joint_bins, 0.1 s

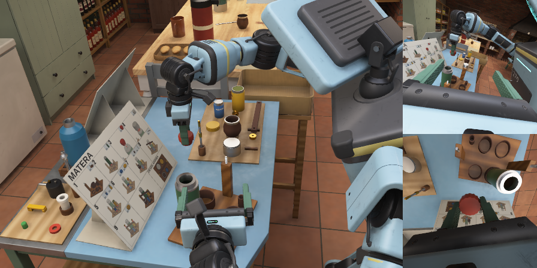R joints 130 11 -97 65 -74 94 -139, 581 -60 268, -1 -1 -100, -21 98 -1, 44. L joints 42 51 18 117 -49 74 -36, 406 280 384, 21 -98 -7, -98 -21 5, 110. Torso joints 431. Base. Camera 254 812 909, 25 -78 -57, -96 -25 -8

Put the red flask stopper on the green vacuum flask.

128 118 126 123 130 125 115 79 128 128 128 128 128 128 128 255 128 128 128 128
